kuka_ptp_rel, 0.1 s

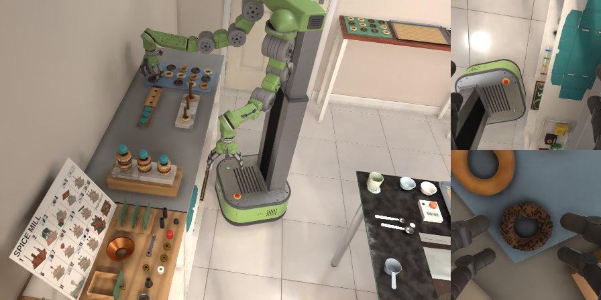R joints 15 23 35 40 139 121 -7, 600 -331 39, 0 0 -100, -66 76 0, 63, tips 19 -39 140, 18 39 140, -18 39 140, -18 -39 140. L joints 44 -25 71 64 125 141 -112, 350 457 71, 0 0 -100, 97 -23 0, 126, tips 18 74 147, 18 -74 147, -18 -74 147, -18 74 147. Torso joints 772. Base. Camera 702 1594 1311, -21 -69 -70, -97 23 7

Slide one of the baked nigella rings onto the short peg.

R: PTP_REL {A1 -0.03, A2 0.11, A3 -0.25, A4 -0.04, A5 0.15, A6 -0.27, A7 0.19}
R: GRIP(58.9)
R: SET_thumb({thumb_x 0.0, thumb_y 2.0, thumb_z -2.9})
R: SET_index({index_x 0.0, index_y -3.4, index_z -4.2})
R: SET_middle({middle_x 0.0, middle_y -2.9, middle_z -4.1})
R: SET_ring({ring_x 0.0, ring_y 3.3, ring_z -4.3})
